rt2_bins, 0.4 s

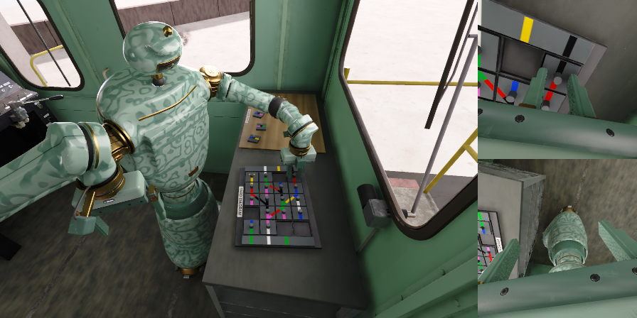R 363 -340 251, 0 1 -100, -64 -77 -1, 110. L 543 153 37, 0 0 -100, 78 62 0, 30. Base. Camera 707 -410 662, -43 58 -69, 83 56 -5

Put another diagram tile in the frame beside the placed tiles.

0 128 128 128 128 128 128 0 115 148 149 128 128 150 186 128 128 128
